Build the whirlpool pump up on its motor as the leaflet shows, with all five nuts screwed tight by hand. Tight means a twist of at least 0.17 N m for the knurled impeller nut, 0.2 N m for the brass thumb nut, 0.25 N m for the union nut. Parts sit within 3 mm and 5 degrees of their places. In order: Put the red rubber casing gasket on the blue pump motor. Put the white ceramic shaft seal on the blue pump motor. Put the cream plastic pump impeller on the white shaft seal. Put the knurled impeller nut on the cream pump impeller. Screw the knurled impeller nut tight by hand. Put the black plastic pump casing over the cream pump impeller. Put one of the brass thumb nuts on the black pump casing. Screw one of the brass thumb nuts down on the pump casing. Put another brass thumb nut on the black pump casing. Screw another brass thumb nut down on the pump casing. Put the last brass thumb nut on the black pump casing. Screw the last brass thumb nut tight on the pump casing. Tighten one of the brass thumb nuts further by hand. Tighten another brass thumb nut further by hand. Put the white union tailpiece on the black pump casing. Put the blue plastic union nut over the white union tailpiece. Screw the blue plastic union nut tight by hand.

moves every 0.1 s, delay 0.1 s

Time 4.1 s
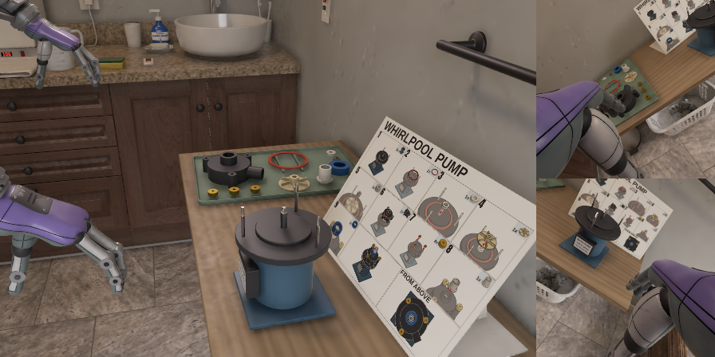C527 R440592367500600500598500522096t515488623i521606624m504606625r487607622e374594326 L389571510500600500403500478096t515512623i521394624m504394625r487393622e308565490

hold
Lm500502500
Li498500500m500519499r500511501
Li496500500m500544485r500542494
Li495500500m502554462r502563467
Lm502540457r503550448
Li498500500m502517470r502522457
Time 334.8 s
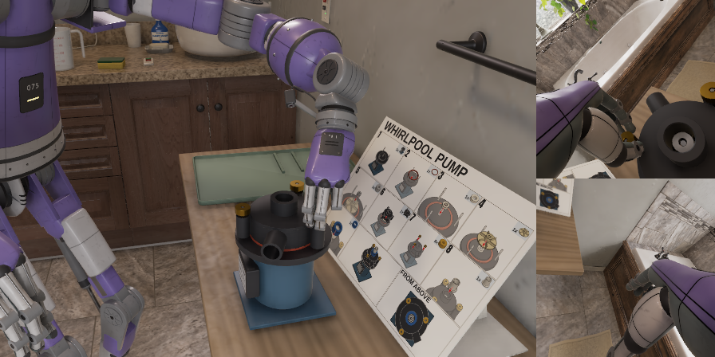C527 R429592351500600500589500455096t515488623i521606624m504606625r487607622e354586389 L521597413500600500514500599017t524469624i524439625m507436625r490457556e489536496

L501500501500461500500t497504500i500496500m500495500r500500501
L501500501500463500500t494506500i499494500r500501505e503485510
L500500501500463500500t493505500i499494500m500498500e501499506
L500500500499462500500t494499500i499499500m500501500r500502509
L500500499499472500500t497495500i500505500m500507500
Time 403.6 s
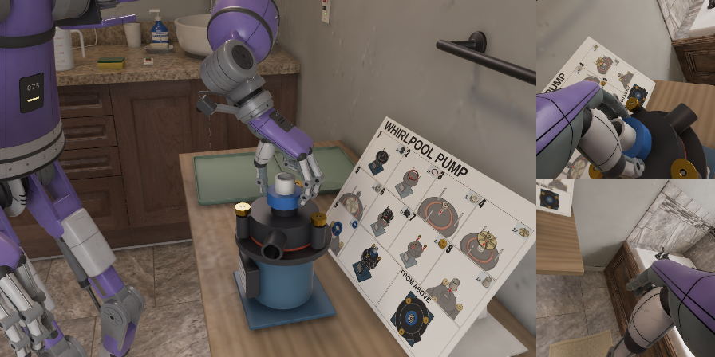C527 R429592351500600500589500455096t515488623i521606624m504606625r487607622e354587389 L508593424500600501412500547053t515487624i524420625m507420625r490458558e492513505

L501500501500537500500t499490499r500499499
L500501500499528500500r500499499e498485501
L500501500499526501500
L501500501500525501500
L502500500500522500500
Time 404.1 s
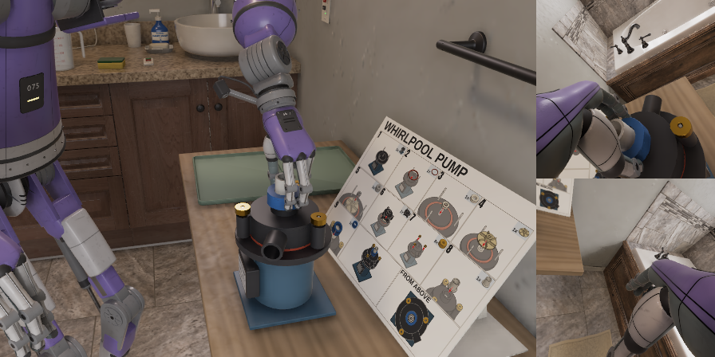C527 R429592351500600500589500455096t515488623i521606624m504606625r487607622e354587389 L508593424500600500461500592053t514487624i524420626m507419625r490457556e491505510

L502500499500521500500t501491499e503521510
L501500500500521500500
L501500501500522500500e503540515
L501500500500522500500i499504499m500505499
L501500501500516500500t499495500i499502500m500502500e500528504
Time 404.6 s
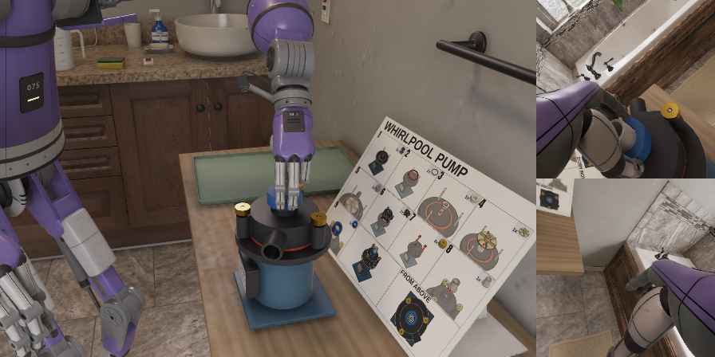C527 R429592351500600500589500455096t515488623i521606624m504606625r487607622e354587389 L508593424500600500498500600053t515488624i524421626m507420625r490457556e492514513

Lt499500500i500500501m500499500
L501500500500495500500t500501500i500499500e500495501
L501501500500483500500t500502500i500499500m500499500e500478499
L500500500500476500500t500503500i500498500m500498500
L499499500500474500500t500504500i500497500m500497500e499473494
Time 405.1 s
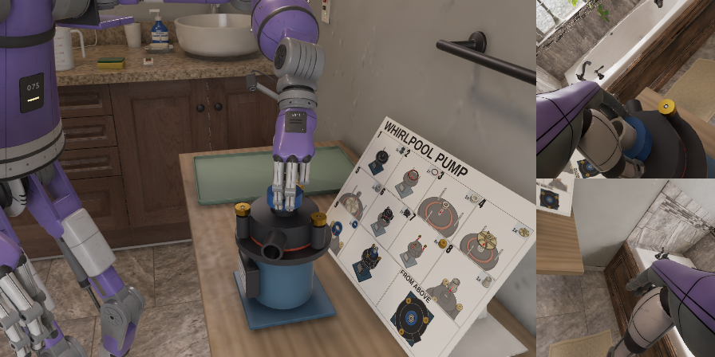C527 R429592351500600500589500455096t515488623i521606624m504606625r487607622e354587389 L508593424500600500502500600056t515489624i524418626m507418625r490457556e492517514

L499500500500473500500t500503500i500497500m500497500r500501501e499482496
L499500500500472500500t500501500r500501505
L500500500500471500500r500501505
L501500500500470500500r500501505
L501500500500466500500r500501505
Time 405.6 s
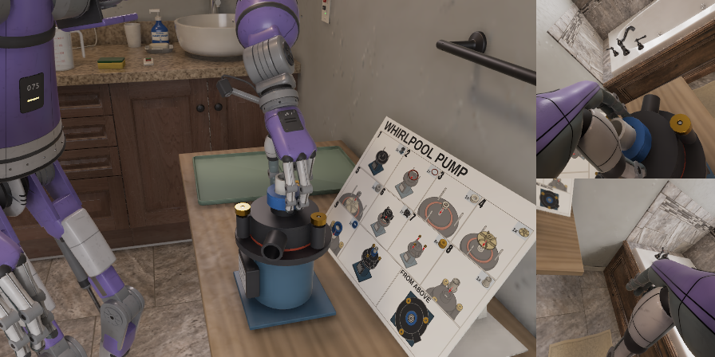C527 R429592351500600500589500455096t515488623i521606624m504606625r487607622e354587389 L508593425500600501455499590063t515493624i524415626m507415625r490458560e492510513

L500500499500455500500t500499500r500501505e501512483
L500500499500446499500
L500499499500441499500e498509459
L500500500500442499500
L499500500500442500500e491511451
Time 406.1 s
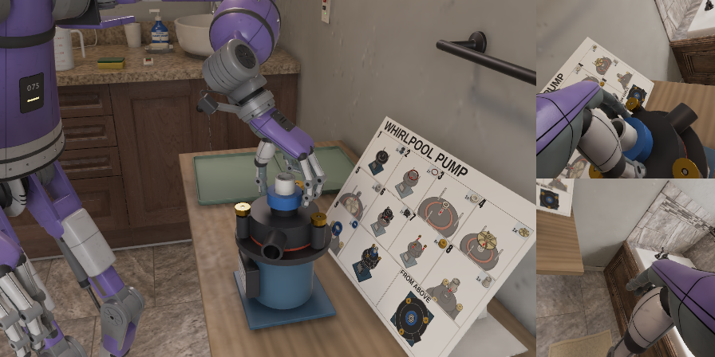C527 R429592351500600500589500455096t515488623i521606624m504606625r487607622e354587389 L509593425500600500404500529062t515492624i524415626m507415625r490459566e492517503

L499501500501441500500
L499500500501441500500
L498502500501442501500e483518456
L499501500501441501500
L499500500501451501500t500495500i499502499m500505500
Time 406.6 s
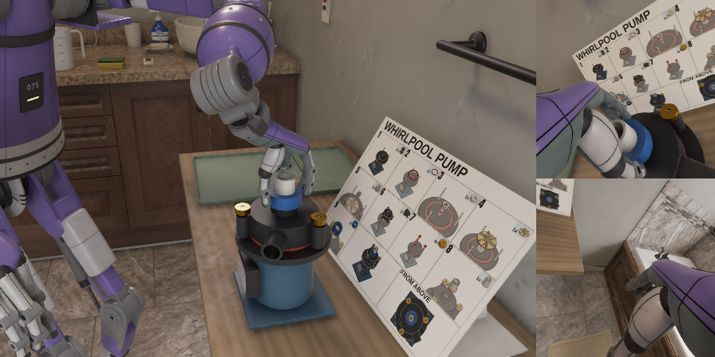C527 R429592351500600500589500455096t515488623i521606624m504606625r487607622e354586389 L509593425500600499426500432062t515492624i524415626m507415625r490459566e486524480

L498501501501471500500i499503499
L499500500t500495500i500504500m500505500
Lt500498500i500501500m500501500
L501500500500509500500t501489499i500504500m500504499r500500499
L501500500500530500500t501478497i499509499m499509498r500500497e512489519
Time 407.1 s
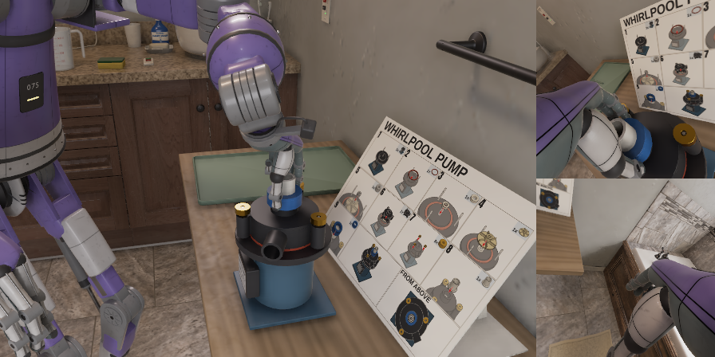C527 R429592351500600500589500455096t515488623i521606624m504606625r487607622e354586389 L508593425500600500464500407056t515490624i524418625m507419625r490459566e481528471

L501501500500548500500t501474496i499511499m499511497
L501500501500557500500t501479497i499509499m500510498r500500497e519481538
L501500501500558501500i499510499m501511498r500500497
L501500501500559501500t500482498i500508500m501509499e515482546
L501500501500559500500t499484498i500507500m500507499r500499497
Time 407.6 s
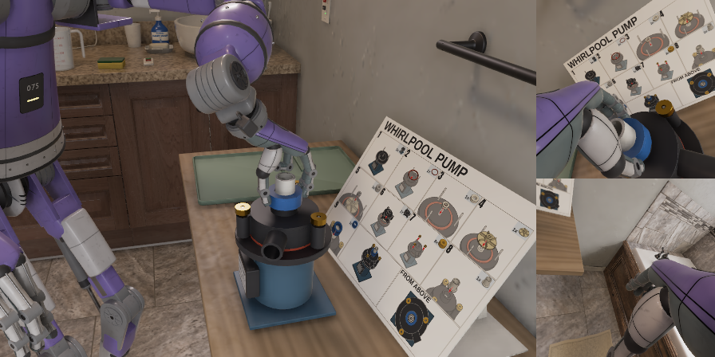C527 R429592351500600500589500455096t515488623i521606624m504606625r487607622e354587389 L508593425500600500409500459052t516487624i523420625m506421625r490459562e488521486

L500500500500560500500t499486499i500505500m500506499e508486548
L500501500500559500500t499488499i499504499m500505499r500499497
L500501500499560501500t498489499i499503499e502489543
L500501501499556501500t498490499m501504499r500499498
L500501501499545501500m501505499e500488519
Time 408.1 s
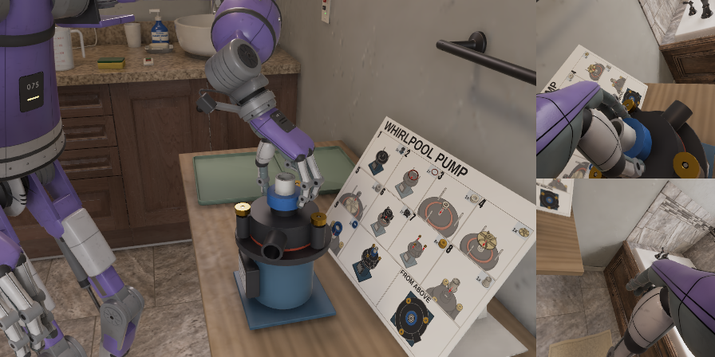C527 R429592351500600500589500455096t515488623i521606624m504606625r487607622e354586389 L508593424500600501418500557053t516488624i524420625m506421625r490458557e492515508

L500501501500534500500t499489499i500505500m500506499r500499499e499483505
L500501501500530500500t499488499i499506500m500507499
L501500500500528500500
L501500500499527501500e500503502
L501500500499525500500e502524509
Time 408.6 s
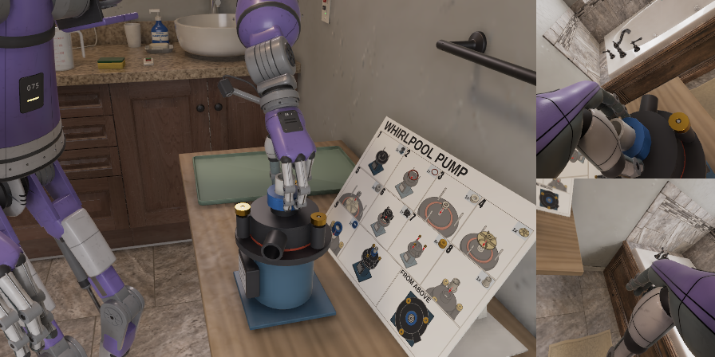C527 R429592351500600500589500455096t515488623i521606624m504606625r487607622e354587389 L508593425500600501468499595053t515487624i524419625m506420625r490457556e491507511

L501501500500524500500e502536512
L501501500500524500500e501538507
L501500500500520501500
L501500500499512501500
L501500500500504500500
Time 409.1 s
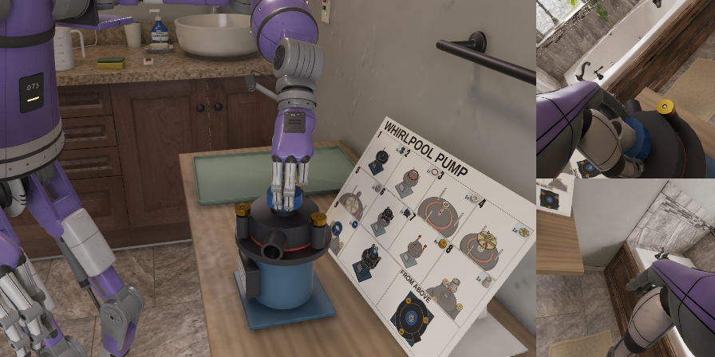C527 R429592351500600500589500455096t515488623i521606624m504606625r487607622e354587389 L508593424500600500509500600053t515487624i524419625m506420625r490457556e492521515

hold
hold
Lt499494500i500503500m500504500
L501500500500498500500t500499500i500501500m500501500
L501501500500489500500t500501500i500499500m500499500
